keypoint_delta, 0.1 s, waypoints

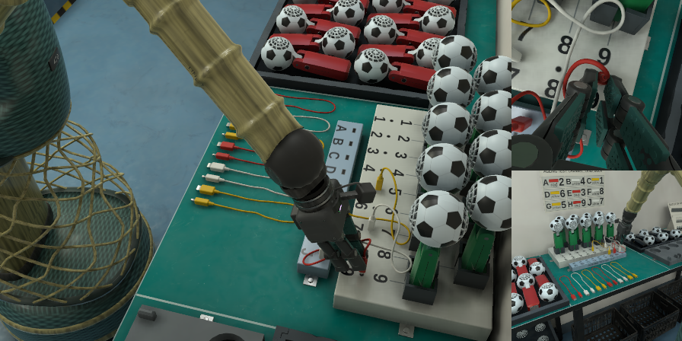R 115 802 555, 39 91 -12, -28 -1 -96, 11. Camera 889, -4 73 69, 100 5 0

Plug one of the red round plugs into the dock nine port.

R501508500497499490503499511
